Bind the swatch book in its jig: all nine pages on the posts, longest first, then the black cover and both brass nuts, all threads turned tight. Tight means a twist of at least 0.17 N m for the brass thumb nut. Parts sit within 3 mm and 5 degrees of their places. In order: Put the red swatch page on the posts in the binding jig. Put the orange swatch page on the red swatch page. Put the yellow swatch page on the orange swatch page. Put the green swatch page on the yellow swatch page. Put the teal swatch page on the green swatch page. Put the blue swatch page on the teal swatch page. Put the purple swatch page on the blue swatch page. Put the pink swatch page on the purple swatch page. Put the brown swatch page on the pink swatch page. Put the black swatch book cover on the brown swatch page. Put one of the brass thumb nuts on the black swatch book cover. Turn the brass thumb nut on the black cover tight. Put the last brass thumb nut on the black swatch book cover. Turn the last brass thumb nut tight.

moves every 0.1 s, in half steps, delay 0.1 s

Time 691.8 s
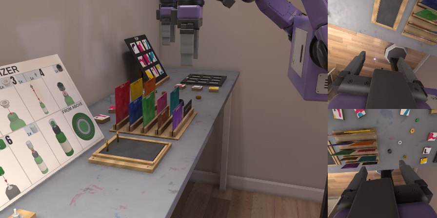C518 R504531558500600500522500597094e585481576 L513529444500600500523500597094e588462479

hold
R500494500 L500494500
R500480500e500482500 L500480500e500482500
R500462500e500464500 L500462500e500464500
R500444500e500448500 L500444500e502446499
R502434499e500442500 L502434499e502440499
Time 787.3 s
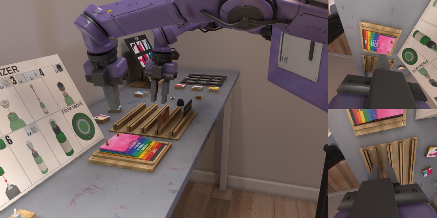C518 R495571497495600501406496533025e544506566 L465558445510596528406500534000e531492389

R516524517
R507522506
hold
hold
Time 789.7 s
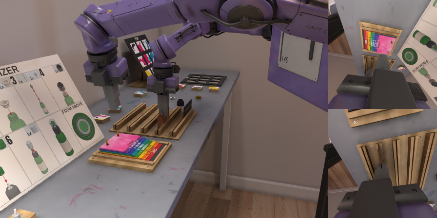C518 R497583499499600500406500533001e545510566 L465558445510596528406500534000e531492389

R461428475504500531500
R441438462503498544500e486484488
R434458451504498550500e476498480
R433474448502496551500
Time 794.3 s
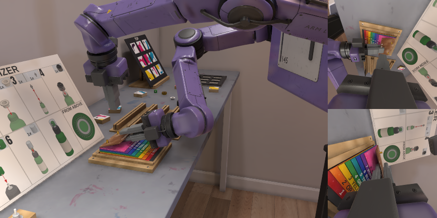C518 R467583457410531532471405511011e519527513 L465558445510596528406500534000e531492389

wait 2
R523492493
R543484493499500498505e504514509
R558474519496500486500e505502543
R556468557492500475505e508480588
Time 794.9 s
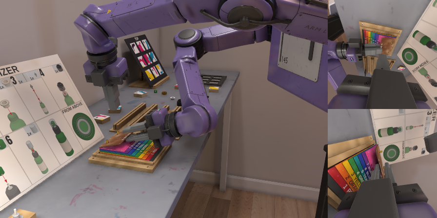C518 R472582456411532531469405511016e519528515 L464558445510595528406500534000e531492389

R545468594487502462500e515454626
R539476614483502455504e528442640
R534484618484502450500e543444645
R534486614484500450500
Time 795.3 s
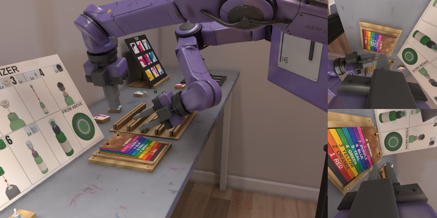C518 R479578472420553528450415518025e522521535 L465558445510596528406500534000e531492389

R537488606484500450500
R541488600482500451500
R545488594481500449500
R553490591481500449500e592476602
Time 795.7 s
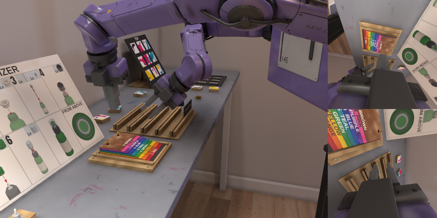C518 R485576488437575522429434525025e534514556 L465558445510595528406500534000e531492389

R558490588481500449500e599484593
R566490585483500449500e599490582
R572488585483500449500
R581490585481500449500
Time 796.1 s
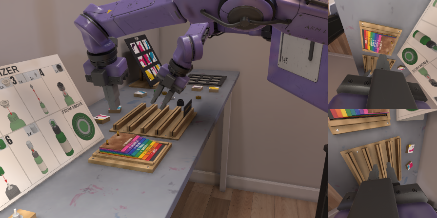C518 R494574502460591515414458530025e549511570 L465558445510596528406500534000e531492389

R591492588481500449500
R596494590482500451500
R595496588483500455500
R590498582486500460500
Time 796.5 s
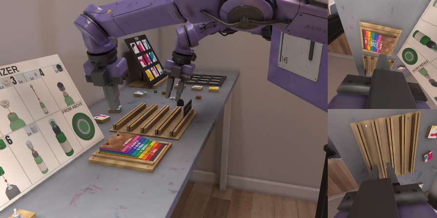C518 R509573516485599505407484532025e568511579 L465558445510596528406500534000e531492389

R574504569490500470500
R556510557493500479500
R535518537496500486500
R519524520
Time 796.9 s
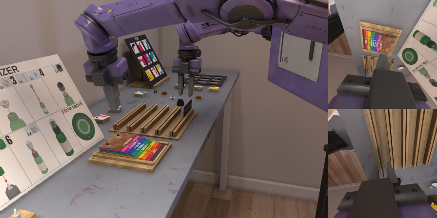C518 R519574525499600500405499533025e582512581 L465558445510596528406500534000e531492389

R508522508
hold
hold
hold
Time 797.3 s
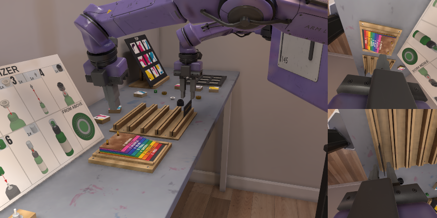C518 R520577526500600500406500533025e582513581 L465558445510596528406500534000e531492389

hold
R500518500
R500536500
R500552500
R500552500
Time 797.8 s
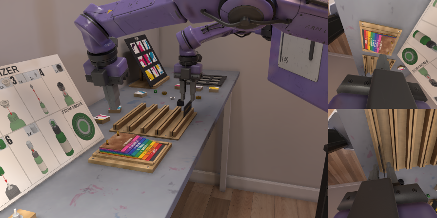C518 R520581526500600500406500533025e582513581 L465558445510596528406500534000e531492389

R502538499
hold
hold
R500502500500500500475
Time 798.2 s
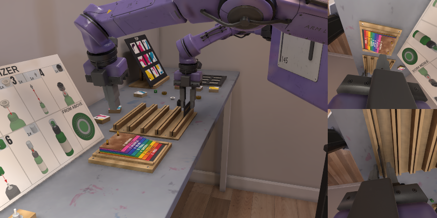C518 R520586526500600500406500533025e581513581 L465558445510596528406500534000e531492389

hold
hold
hold
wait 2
R499474498501500502500
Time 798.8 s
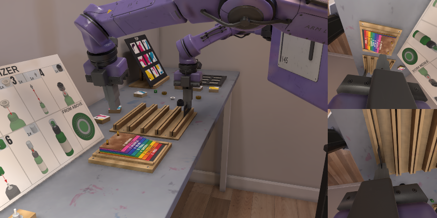C518 R520586526501600500406501533001e581513581 L465558445510596528406500534000e531492389

R493450494502500506500
R468430474504500516500
R436430451509500527500
R405442429513500538500
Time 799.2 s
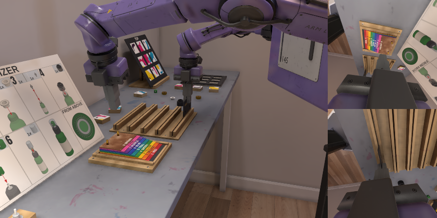C518 R516578524495600502406494533001e578512581 L465558445510596528406500534000e531492389

R392462413517500545500
R391478409518500549500e374492457 Le500500500
R397488408517500551500
R407492411517500551500
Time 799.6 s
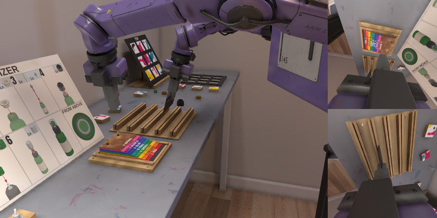C518 R499573510471595512410469531001e559510575 L464558445510596528406500534000e531492389

R413496411517500551500
R421498409517500551500
R427500409517500551500e397514415 Le500500500
R435502406518500553500e402522404
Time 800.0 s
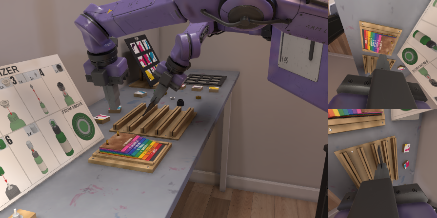C518 R486572497447582521423443527001e541511563 L465558445510596528406500534000e531492389

R439502406518500553500
R445504399518498553500
R448504396517498551500
R450506389517498551500e431538366
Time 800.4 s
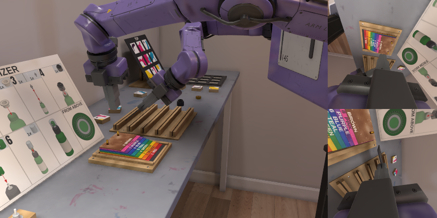C518 R477573481426562528442421520001e527515546 L465558445510596528406500534000e531491389

R449506387516500550500e444546361
R452508394514500544500e460546372
R458510409512500534500e474540385
R466514429508498525500e485530413
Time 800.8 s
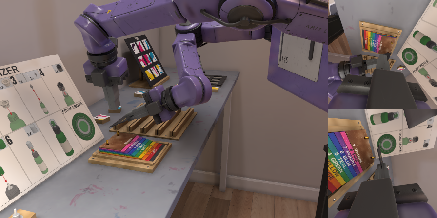C518 R469574465414540532463408514001e519521525 L464558445510596528406500534000e531492389

R475516450507498517500
R482520468505498511500
R489520483
R494520492
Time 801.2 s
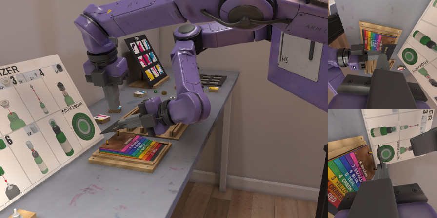C518 R465577458411532533470405511001e519525516 L465558445510596528406500534000e531492389

R497518497500500500500
R500516500
R500514500
hold
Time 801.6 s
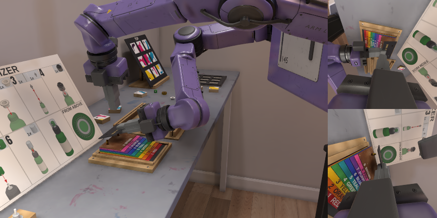C518 R465579458411532533470405511001e519526515 L465558445510596528406500534000e531492389

hold
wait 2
R501502502
R503506501
R503510501
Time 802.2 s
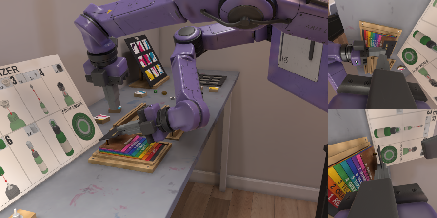C518 R465580458411532532470405511001e519526515 L465558445510596528406500534000e531492389

R502512499
R500512500
R500512500
R500514500
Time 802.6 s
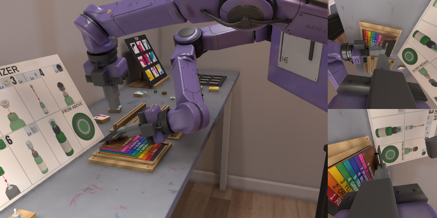C518 R465582458411532533470405511001e519527514 L465558445510596528406500534000e531492389

R502514499
R502512499
hold
hold
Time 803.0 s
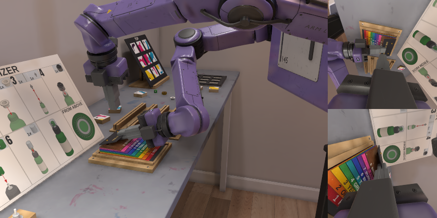C518 R465584458411532533470405511001e519527514 L465558445510596528406500534000e531492389

hold
hold
R502500499500500500510
hold
hold
